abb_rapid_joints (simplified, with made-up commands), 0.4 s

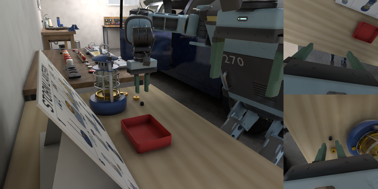R joints 129 48 -106 119 -89 79 -16, 443 -207 72, 0 0 -100, 100 -6 0, 30. L joints 130 49 -78 107 -77 106 -119, 476 242 239, 0 0 -100, 0 -100 0, 110. Torso joints 372. Base. Camera 810 469 349, -44 -82 -36, -88 48 0
T_ROB_R: MoveAbsJ [129.2,48.3,-105.7,119.4,-88.5,79.4,-16.4], v10, fine, tool0;
T_ROB_R: g_MoveTo 29.7;
T_ROB_L: MoveAbsJ [130.2,48.8,-78.4,106.8,-77.2,106.3,-119.4], v10, fine, tool0;
T_ROB_L: g_MoveTo 110.0;
Set_torso [372.0];
Set_base [0.0,0.0,0.0];

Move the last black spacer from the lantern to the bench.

T_ROB_R: MoveAbsJ [138.7,48.4,-99.1,117.8,-76.2,89.0,-18.3], v300, fine, tool0;
T_ROB_L: MoveAbsJ [130.1,48.8,-78.4,106.9,-77.3,106.3,-119.3], v10, fine, tool0;
